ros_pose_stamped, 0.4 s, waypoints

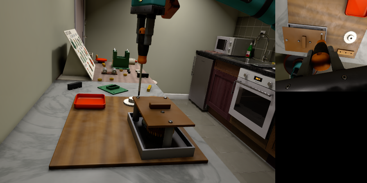R 774 -96 295, 0 2 -100, 55 -84 -1, 33. Camera 775 509 334, 0 -95 -32, -100 -4 9
pose: {position: {x: 0.7741, y: -0.0957, z: 0.2951}, orientation: {x: -0.958, y: -0.286, z: -0.005, w: 0.009}}
gripper: {position: 0.0332}

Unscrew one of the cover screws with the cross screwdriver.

pose: {position: {x: 0.7741, y: -0.0957, z: 0.2911}, orientation: {x: -0.956, y: -0.294, z: -0.004, w: 0.009}}
gripper: {position: 0.0237}
